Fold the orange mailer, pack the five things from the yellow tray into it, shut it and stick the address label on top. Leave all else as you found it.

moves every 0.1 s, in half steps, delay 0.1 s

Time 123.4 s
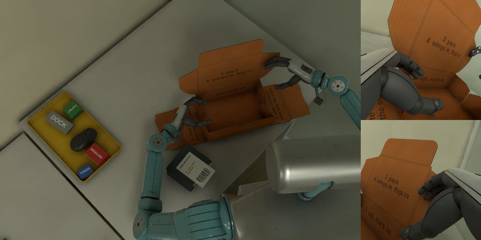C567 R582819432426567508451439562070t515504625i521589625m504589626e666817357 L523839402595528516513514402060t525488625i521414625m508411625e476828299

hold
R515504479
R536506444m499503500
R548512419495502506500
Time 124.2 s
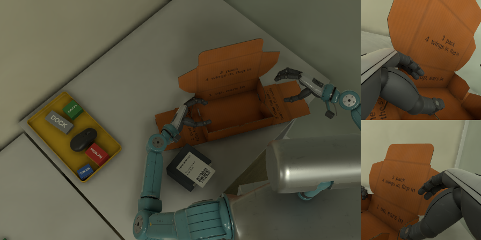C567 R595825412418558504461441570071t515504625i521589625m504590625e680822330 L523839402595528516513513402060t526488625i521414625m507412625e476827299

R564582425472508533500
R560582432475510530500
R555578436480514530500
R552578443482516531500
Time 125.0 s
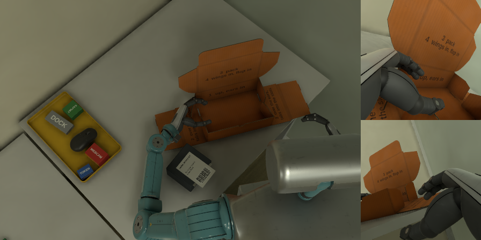C567 R618857388402516511502451587071t515504625i521589625m504589625e659834302 L523839401595528516513513402059t526488625i521414625m507412625e476827299

R510576528519510516500
R501548541512506508500
R493514553504502505500
R492498546
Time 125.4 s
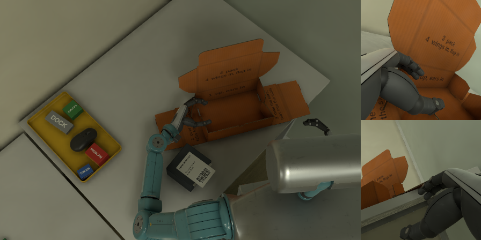C567 R621869395402503519514443581071t515504625i521589625m504589625e652837320 L523839402595528516513513402060t526488625i521414625m507412625e476827299

hold
R497500505
hold
hold
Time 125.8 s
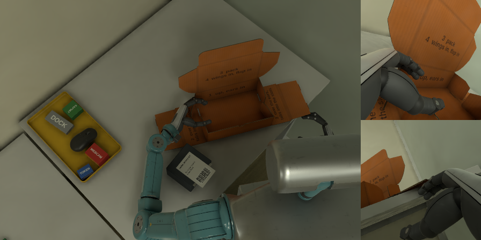C567 R620869399402503519514443581071t515504625i521589625m504589625e652837322 L523839401595528516513513402059t526488625i521414625m507412625e476827299

R499484506494500495500e516498472
R499454511485498490500e535496441
R499432515480498487500
R487430534478500486500
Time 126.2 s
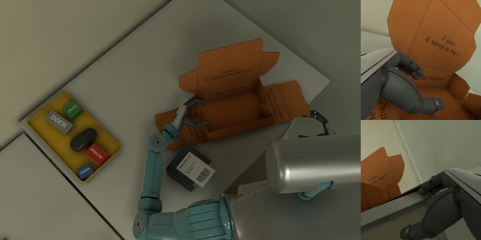C567 R620863400402509517510448585070t515504625i521589625m504589625e658836313 L523839401595528516513513402059t526488625i521414625m507412625e476827299

R472436558480502487500
R458446573492506485500
R456458576507508481500
R459464567523506473500
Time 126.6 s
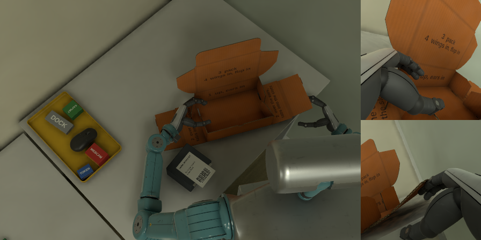C567 R614850412404522518507456589070t515504625i521589625m504589625e661835316 L522839401595528516513513402060t526488625i521414625m507412625e476827299

R464464553534502468500i500501500e495498545
R463466537543496464500
R459466522548492459500
R456468511547486457500
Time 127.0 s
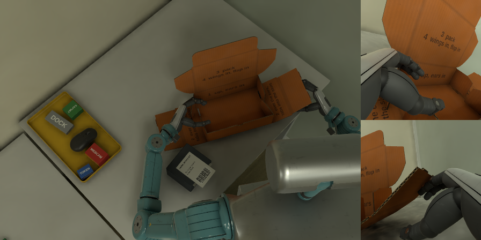C567 R606843422411538526493433574070t515504625i521589625m504589625e660834325 L522839401595528516512513402060t526488625i521414625m507412625e476827299

R457470505541480456500
R453470500534476457500
R450468497528474458500i501502500
R445466494521474464500
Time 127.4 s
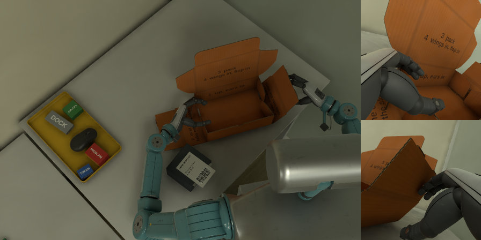C567 R597837423423557528460423549070t515504625i521589625m504589625e665830334 L523839402595528516512513402060t526488625i521414625m507412625e476827299

R441468492514476469500i501501500
R438474493507474472500e513466567
R441484497504468471500
R445504503504464471500
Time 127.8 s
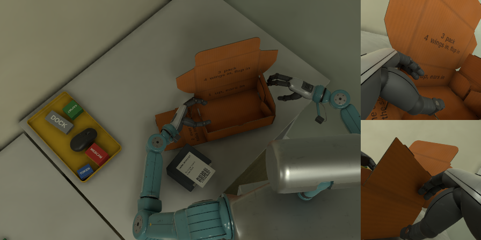C567 R585831421433572520435431531070t515504625i521589625m504589625e667823348 L522839401595528516513513402060t526488625i521414625m507412625e476827299

R449524507504460471500
R457538509509456473500
R465544511516454481500
R476532508512468490500
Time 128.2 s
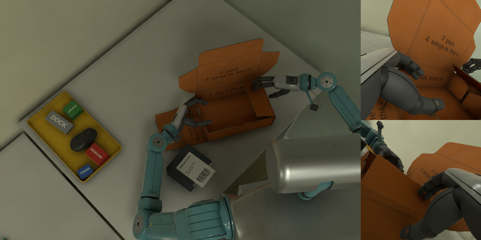C567 R576836422445583506417445505071t515504625i521590625m504589625e657817362 L523839402595528516512513402060t526488625i521414625m507412625e476828299

R489514503505488496500
R497504501501498498500
R499504502t500499500
Rt500504500i500496500m501498500
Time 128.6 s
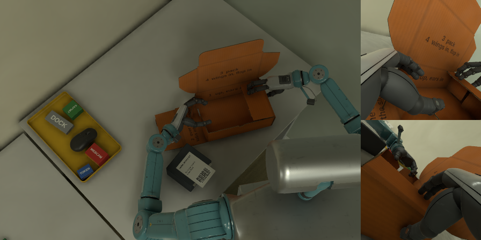C567 R574839422446584504416447494071t515504625i521591625m504590625e654817364 L523839401595528516513513402060t526488625i521414625m507412625e476828299

Rt500506500i499495500m501497500
hold
Rt500506500i500495500m500496500
hold
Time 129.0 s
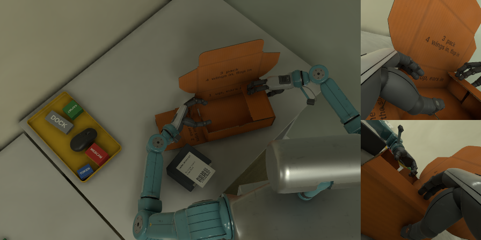C567 R574839422447584504416447494068t515506625i521589625m504589625e654817364 L523839401595528516513513402060t526488625i521414625m507412625e476828299

hold
Rt500504500m500497500
Rt500503500i500498500
Rt500502500i500499500m500498500
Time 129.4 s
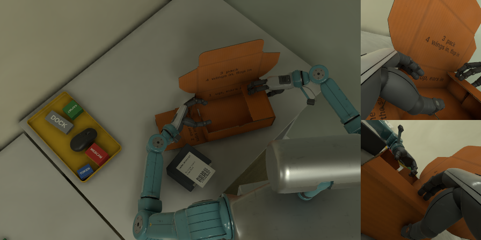C567 R574839422447584504415447494066t515507625i521587625m504587625e654817364 L523839401595528516513513402060t526488625i521414625m507412625e476828299

R496506503503498495500t500507500i500496500m500497500
R495514502506496488500
R493518501508494484500m500497500
R492520503509492482500t500506500i500496500m500497500
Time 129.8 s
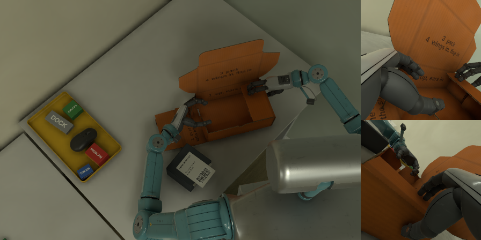C567 R574840422451587506413452491062t516508625i521586625m504586625e654816365 L523839401595528516513513402060t526488625i521414625m507412625e476828299

R494522504511492483500
R494522504511492483500t500507500i500496500m500497500
R495518502512492486500
R496516503512494486500t500506500i500496501m500497500
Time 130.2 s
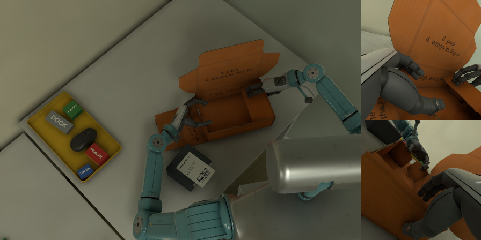C567 R573843423461591511409463482057t516511625i521583625m504583625e653814367 L523839401595528516513513402060t526488625i521414625m507412625e476828299

R496516503512494486500
R496516503514494487500t500506500i500496500m500497500
R498516504514494487500i500495500m500497500
R498516504511496488500t500506499
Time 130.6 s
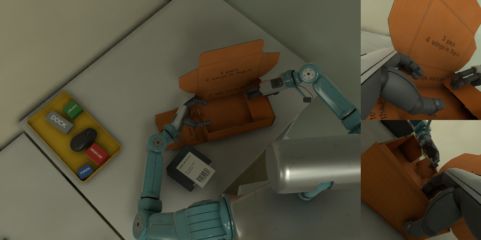C567 R574846423469593518407474476051t516514625i521580625m504580625e653813368 L523839401595528516513513402060t526488625i521414625m507412625e476828299

R498514504511498488500t499506499i500495500m500497500
R500512504511498488500t499507499i500495499m500497499
R500512504510498489500t500507499i500494499m500496499
R502512505509498491500t500508499i500494499
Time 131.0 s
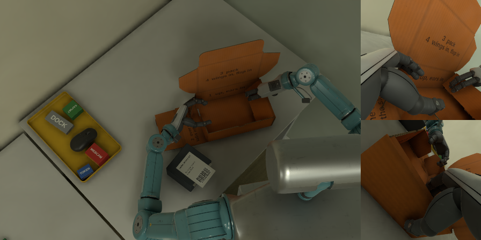C567 R574848424477594525405484472043t515518624i521576625m504576625e653812369 L523839401595528516513513402060t526488625i521414625m507412625e476828299

R502512505509500491500t500509499i500494500m500496500
R502510505508502493500t500509499i500494499
R503508504507502495500t500509499i500493499m500496500
R501508503507502495500t500510499i500493499m500496500
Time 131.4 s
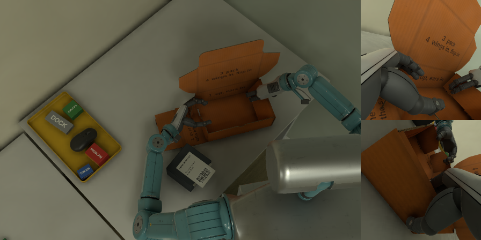C567 R575849424482593531404491472033t515524623i521572625m504572624e654812368 L523839401595528516513513402060t526488625i521414625m507412625e476828299

R501508503505502496500t501510498i500492499m500496499
R501508503504502497500t501511498i500492499m500496500
R500508504502502496500t501512497i500492498m500496499
R500506504t501513497i500492498m500496499
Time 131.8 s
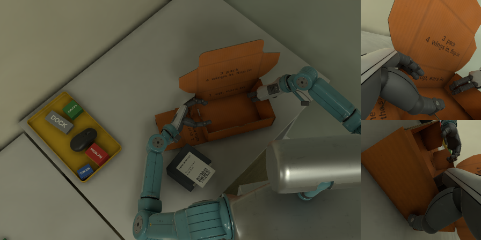C567 R576850425486593535404495473023t515529623i521566624m504567624e655812368 L523839401595528516513513402060t526488625i521414625m507412625e476828299

R501504503499500502500t502513497i499493498m500496499
R503502504498498508500t502513497i499493499m500496500
R503502504496494512500t502513497i499493499
R502502501498494512500t502514496i500492498m500496500
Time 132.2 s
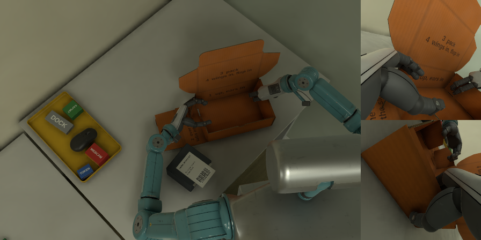C567 R577850425483592534404493472013t515534622i521561623m504562623e656813367 L523839401595528516513513402060t526488625i521414625m507412625e476828299

R502502501498494512500t502515495i500491497m500496499
R502502501497494514500t502516495i500491497m500495499
R499502502497494514500t502516494i500491497m500496499
R499502502498496512500t502516494i500490497m500496499
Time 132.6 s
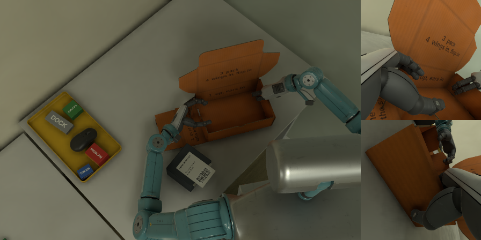C567 R578850425473591532406484469005t515538622i521557623m504558623e657814366 L523839401595528516513513402060t526489625i521414625m507412625e476828299

R499500502t503518493i499488496m500494498
Rt503519493
R497502501499498502500t503520492i499486494m501492497
Rt503521491i499485494m501491497
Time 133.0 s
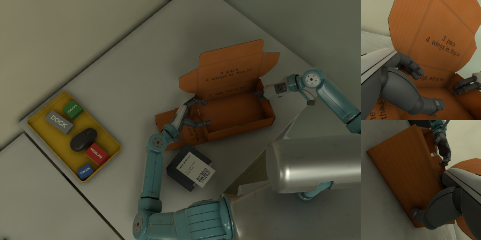C567 R579850425469590532408480467004t515539622i521557624m504558624e657814365 L523839401595528516513513402060t526489625i521414625m507412625e476828299

Rt503522490i499484493
R497502501500500500500t504523490m500491496
R497502501510502498500t503518493i500487495m500493496
R499502497526504498500t502514496i500490497m500494497
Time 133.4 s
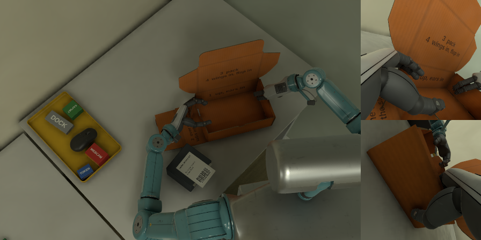C567 R578850425469589532408480467004t515538622i520557624m504557624e658815365 L523839401595528516513513402060t526489625i521414625m507412625e476828299

R497502496534504500500t502510497i500493498m500495498
R497502496533504501500t501508498i500494498m500496498
R498506499527504500500t501506498i500496498
R498512499521504499500t501505498i500497499m500497498
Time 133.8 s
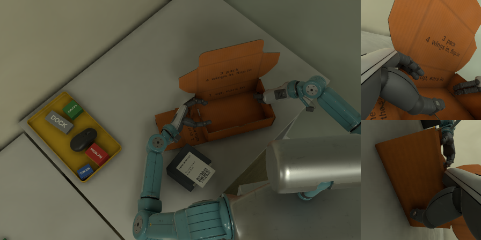C567 R578850425471580553407488466005t516537623i521557624m504557624e663818359 L523839401595528516513513402060t526489625i521414625m507412625e476827299

R499518497516504499500t499505498i500498499
R501524498514502498500t498505499m500498499
R503526499513500500500i501500500m500499500
R503530499513500500500t499507498i500498500m500500501
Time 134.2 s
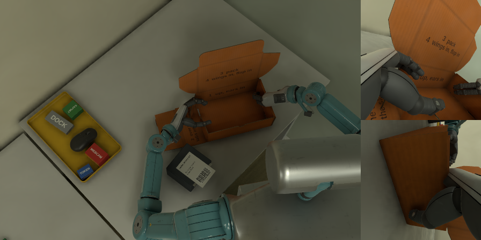C567 R578849425473575560406491468006t517535624i521556624m504557624e663819357 L523839401595528516513513402060t526489625i521414625m507412625e476827299

hold
Rm500499500
hold
hold
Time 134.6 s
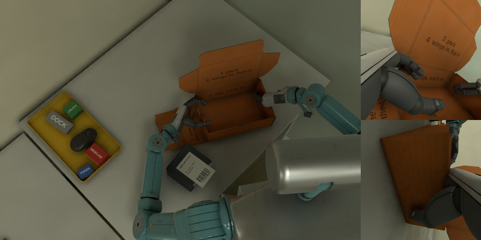C567 R578849425473574562405491469006t517536624i521557625m504557625e664819356 L523839401595528516513513402060t526488625i521414625m507412625e476828299

R504534497512498502500
R504538497
R504538497513498500500
hold
hold
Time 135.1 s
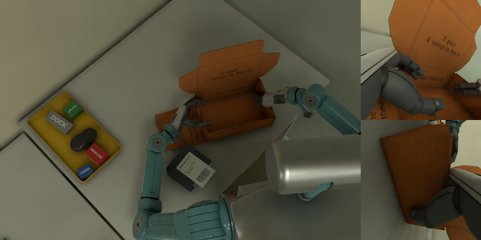C567 R578849425473573563405491470006t517535624i521557625m504557625e664819356 L523839401595528516512513402060t526488625i521414625m507412625e476828299

R504542497515496501500
R504544497517496502500
hold
hold
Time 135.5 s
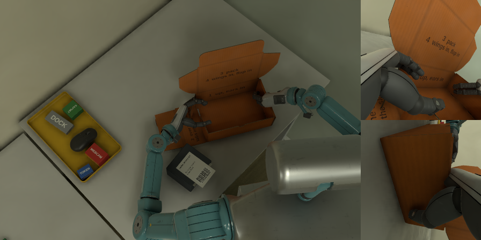C567 R578849425473572563405491470007t517535624i521557625m504557625e664820356 L523839401595528516512513402060t526488625i521414625m507412625e476828299

R504532497503494499500 L503498499
R504520500492492498500 L498472499496500500500
R504510502491492500500 L479460498493494505500
R503500504494494504500 L455462495490490511500t497504499i500499500m499500500
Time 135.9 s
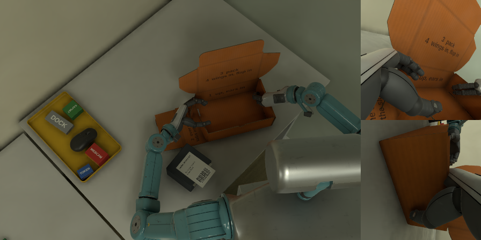C567 R578850425474578557406491468006t514536624i521557625m504557625e663818358 L522836401594530515513511401062t517491625i521414625m504413625e471824298

R499498502495496504500i500497499 L434480488486488518500t499502500
R500500500 L438494489486490518500
L466500492493494510500
Rm500498499 L492502498
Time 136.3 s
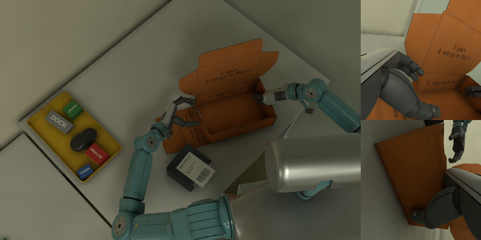C567 R578850425471579554406488467006t514536624i521557625m504557625e663818359 L510832399589542519519504402065t515494625i521413625m504413625e461815294

hold
R500500500500500500500 L500500500
L481518493495498511500
R501498498 L459542483488496523500
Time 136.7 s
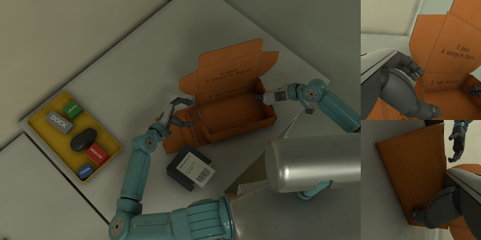C567 R578850425471579554406489467006t514536624i521557625m504557625e663817359 L509832399588543520520504402065t515493625i521413625m504413625e460814294

L467556485489496521500
L493556492495498511500
R501506498504500500500 L505540498
R499510497509502500500 L503518499
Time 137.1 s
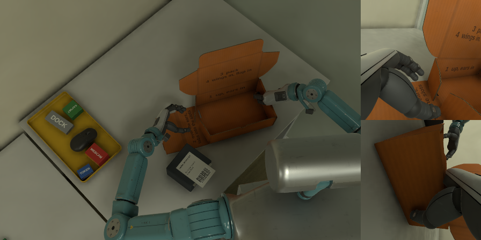C567 R578849425471579554406489467006t514536624i521557625m504557625e664818358 L504844396582554518522500402065t515493625i521413625m504413625e459813292

R499514497511502501500
R499518497513502500500
R500520496512502499500
R500524496512500499500
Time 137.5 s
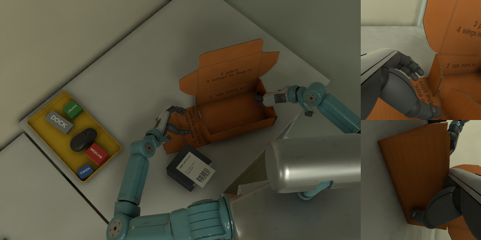C567 R578850425473575561406491468006t516536624i521556625m504557624e664819356 L504844396582554519522500402065t515493625i521413625m504413625e459813292

R500526496
hold
hold
hold
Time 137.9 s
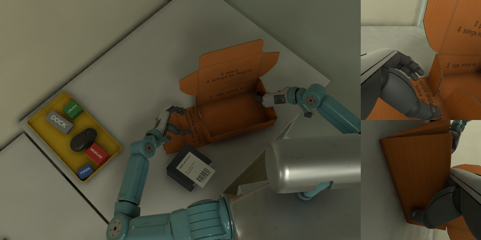C567 R578850425473574562405492469006t515536624i521556625m504557624e664819356 L504845396582554519522500402065t515493625i521413625m504413625e459813292

hold
hold
L502498501
hold
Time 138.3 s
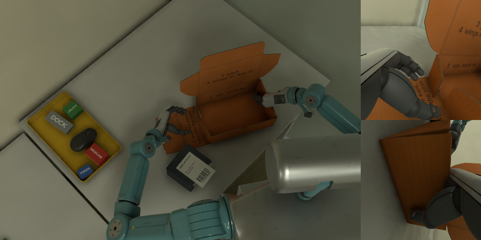C567 R578850425473574562405492469006t515536624i521556625m504557624e664819356 L505844396582554519522500402065t515493625i521413625m504413625e459813292

hold
R501512498504500500500
R500500500500500500500t501513496i499494498m501497499 L498502504
R498498504502502501500t502521492i499488495m501493497 L498500512500502500500
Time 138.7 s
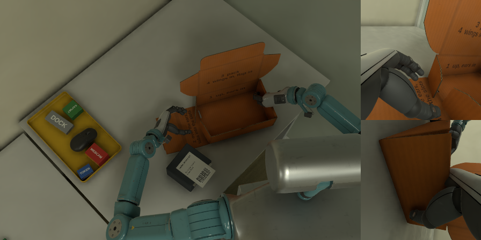C567 R578850425474575561405492469006t515536624i521556625m504557624e664819357 L505844396582554518522500402065t515493625i521413625m504413625e459813292

R497498510505506503500t503523491i499486494m501492497 L498500521500506500500
R497500514505510503500 L495500531500508500500
R498500517502512501500i499485494m500491496 L495500540500508500500
R496502516502512501500 L494500542499508502500
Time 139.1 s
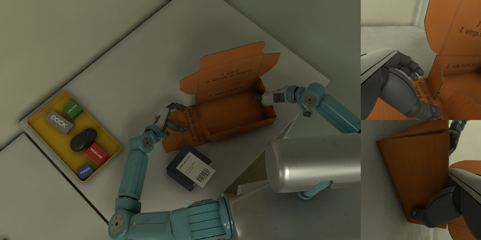C567 R578849427477575562404492474004t515538623i521556625m505557625e663820357 L504844401583554515518500402065t515493625i521413625m504413625e461815300

R496500516502512501500 L495502540499508502500
R498502512500510500500 L496502534500506500500
R499502511501508498500 L498500526500504500500
L500500513
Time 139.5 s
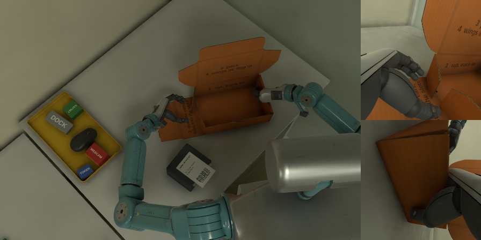C567 R578850430482575564402492482004t515537624i520556625m504557625e660820357 L503844409583554510512500401065t515493625i521413625m504413625e464816309

L498500504500502500500
R500500500502500501500 L500502500
hold
L503502499500498500500t500503500i500497500m500496500
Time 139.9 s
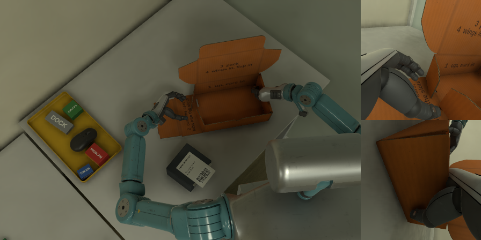C567 R578849431483575564402492483004t515537624i520556625m504557625e660820357 L503844410583554509511500401065t515493625i521413625m504413625e465816310

L520502497500494500500t500509500i500491500m500491500
L540502496500492500500t500514499i500486500m500486500
L550502499t500516498i500486499m500484500
L550502503i500491498
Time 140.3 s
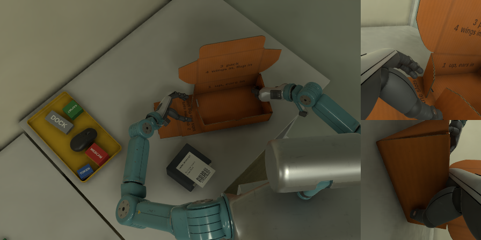C567 R578849431483575564402492483004t515537624i520556625m504557625e660820357 L509844410583554512515500401088t515504624i521401626m504402625e465817308

L551502506i500496499
L548502507i500498499
R498500499 L546502506i500499500
L545502505
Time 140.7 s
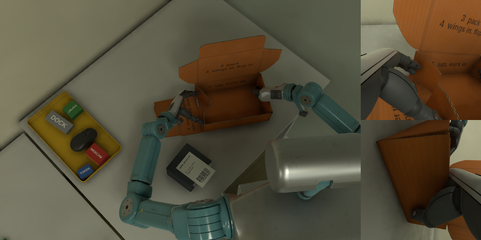C567 R578849431483575564402492483004t515537624i520555625m504557625e660820357 L519845411583554512515500401096t514513623i521395624m504394625e468819310

L542502506
L539502507t502499500i501498499
L535502507
L532502508i500499500m501500500
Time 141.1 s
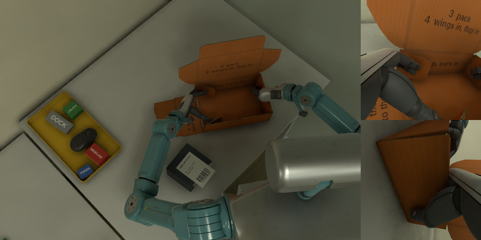C567 R578849431483575564402492483004t515537624i520555625m504557625e660820357 L527845412583554512515500401096t515511623i521395625m503394625e472822312

L527504505t501501500
L522504505
L512502508
L503500513t500501499
